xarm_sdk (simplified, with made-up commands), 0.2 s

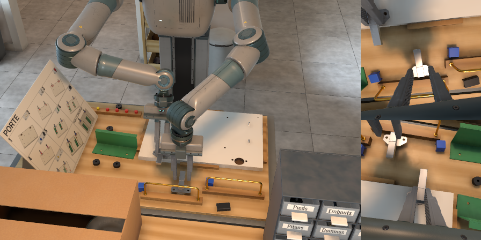R 637 13 854, 46 0 -89, 0 -100 0, 17. L 767 106 877, 0 0 -100, -4 100 0, 35. Base. Camera 1726 241 1935, -76 -11 -65, -14 99 -1
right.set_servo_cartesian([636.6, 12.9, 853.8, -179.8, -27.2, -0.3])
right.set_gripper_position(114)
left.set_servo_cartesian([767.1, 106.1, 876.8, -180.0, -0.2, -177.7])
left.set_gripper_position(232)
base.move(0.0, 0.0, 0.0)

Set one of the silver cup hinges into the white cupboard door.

right.set_servo_cartesian([636.6, 12.7, 852.7, -179.9, -27.1, -0.2])
right.set_gripper_position(0)
left.set_servo_cartesian([769.9, 103.5, 859.7, -180.0, -0.3, -177.2])
